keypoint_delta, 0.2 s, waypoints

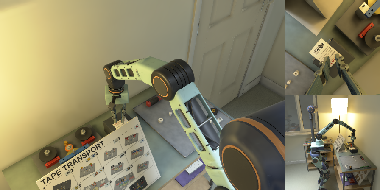R -109 927 805, -1 100 1, -100 -1 -10, 19. Base. Camera 1056, 0 70 72, 100 0 0

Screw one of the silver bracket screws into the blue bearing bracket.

R533502518500500506502500494 B500500500
